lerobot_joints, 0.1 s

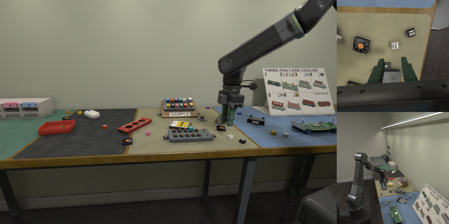R joints -30 27 96 0 56 130, 464 157 75, 0 0 -100, -98 17 0, 34. Torso joints 354. Base. Camera -33 616 323, 88 -35 -31, -37 -93 1
{"j1.pos": -29.8, "j2.pos": 27.5, "j3.pos": 95.9, "j4.pos": 0.2, "j5.pos": 56.3, "j6.pos": 129.6, "grip.pos": 31, "t1.pos": 354.5, "forward.pos": 0.0, "left.pos": 0.0, "turn_left.pos": 0.0}

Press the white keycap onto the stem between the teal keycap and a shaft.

{"j1.pos": -28.6, "j2.pos": 27.7, "j3.pos": 99.7, "j4.pos": 0.2, "j5.pos": 52.2, "j6.pos": 126.4, "grip.pos": 31, "t1.pos": 354.5, "forward.pos": 0.0, "left.pos": 0.0, "turn_left.pos": 0.0}
